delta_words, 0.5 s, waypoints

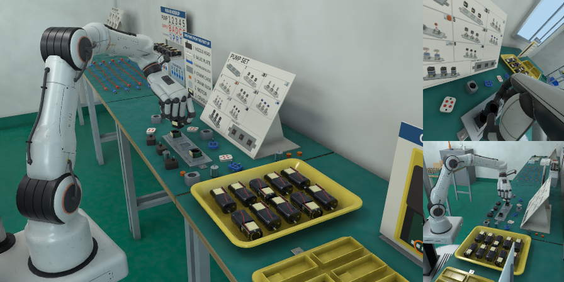R -135 515 1268, -1 100 1, 80 2 -61, 16, tips 25 40 154, 25 92 156, 9 64 89, -14 61 80, -31 59 72. Base. Camera 585, -1 42 91, 100 2 0

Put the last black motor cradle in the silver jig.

R right 15 down 10 near 50 tipnear 1 cw 21 tipleft 1 close 15t502512496i502488495m500499500r500500500l501499501 B500500500
